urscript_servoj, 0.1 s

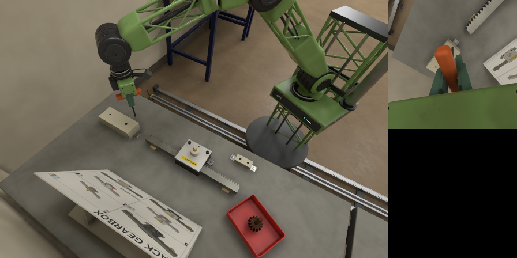R joints 12 43 67 0 70 -4, 988 -197 184, -1 1 -100, 14 99 0, 17. Torso joints 537. Base. Camera 1103 368 763, -35 -48 -81, -84 55 4
servoj([0.2098, 0.7478, 1.1777, 0.0033, 1.2266, -0.0706])
rq_move(214)
set_torso([0.537])
set_base([0.000, 0.000, 0.0000])

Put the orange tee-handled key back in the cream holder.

servoj([0.2512, 0.8231, 1.0180, -0.0038, 1.3037, -0.3455])
rq_move(255)
set_base([0.000, 0.000, 0.0001])
